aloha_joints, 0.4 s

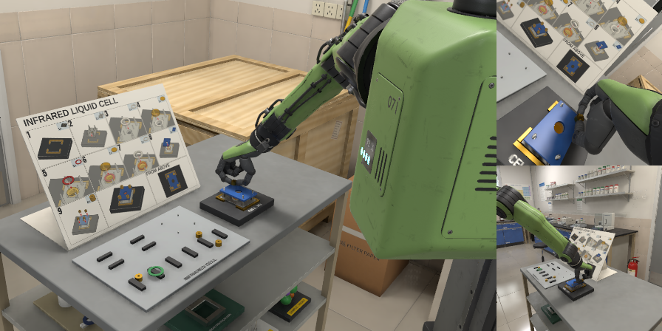R joints -52 73 55 15 100, 199 -719 46, 0 0 -100, 84 -55 0, 2, tips 16 34 107, 21 58 108, 7 44 75, -10 40 66. Torso joints 833. Base. Camera 320 457 658, -12 -90 -42, -99 10 7
[-0.903, 1.281, 0.956, 0.265, 1.748, 0.02, 0.016, 0.034, 0.107, 0.021, 0.058, 0.108, 0.007, 0.044, 0.075, -0.010, 0.040, 0.066, 0.833, 0.000, 0.000, 0.000]

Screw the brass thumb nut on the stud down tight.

[-0.904, 1.282, 0.958, 0.264, 1.749, 0.05, 0.020, 0.032, 0.106, 0.018, 0.062, 0.107, 0.007, 0.044, 0.074, -0.010, 0.040, 0.067, 0.833, 0.000, 0.000, 0.000]
